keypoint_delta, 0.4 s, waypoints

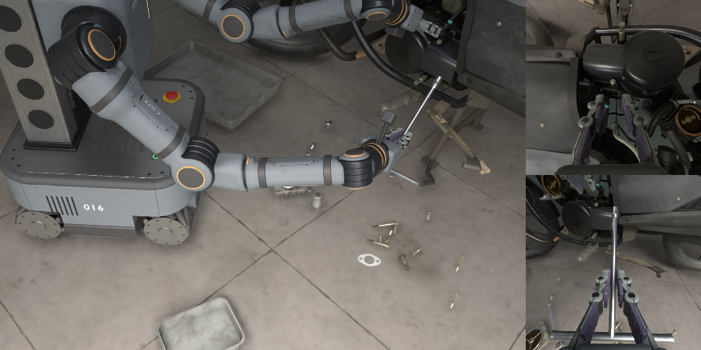R 325 856 963, 58 29 76, 79 1 -61, 10. L 407 729 1214, 70 56 45, -62 16 77, 30. Camera 1190, 1 72 70, 100 -1 0

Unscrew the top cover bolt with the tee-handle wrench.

R500499500508500494492500506 L489484500450553475470534507
